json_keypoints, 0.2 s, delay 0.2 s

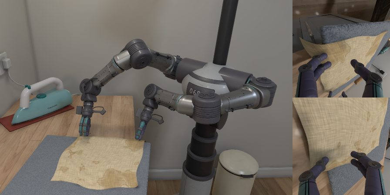R 444 -269 886, 46 34 -82, 66 49 57, 37, tips 0 -27 97, 8 21 97, -8 21 97. L 326 -113 886, 60 9 -80, 67 49 56, 35, tips 0 22 96, 8 -29 98, -8 -21 96. Camera 870 363 1386, -70 -57 -42, -65 76 5
{"right": {"points": [389.4, -309.5, 985.0, 425.3, -283.2, 869.9, 463.1, -255.2, 902.3], "thumb": [0.0, -27.4, 96.9], "index": [7.6, 21.1, 96.7], "middle": [-7.6, 20.9, 96.7]}, "left": {"points": [253.6, -123.9, 981.9, 344.0, -99.7, 901.8, 307.1, -127.1, 871.0], "thumb": [0.0, 21.7, 95.8], "index": [7.6, -28.6, 97.7], "middle": [-7.6, -21.4, 96.3]}}

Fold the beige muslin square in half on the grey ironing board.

{"right": {"points": [386.2, -323.3, 996.4, 410.8, -305.1, 877.4, 448.6, -277.3, 901.1], "thumb": [0.0, -22.3, 95.9], "index": [7.6, 21.6, 97.1], "middle": [-7.6, 21.2, 96.8]}, "left": {"points": [250.3, -130.1, 997.7, 321.6, -106.7, 900.5, 283.1, -135.1, 879.5], "index": [7.6, -22.0, 96.6], "middle": [-7.6, -21.5, 96.3]}}
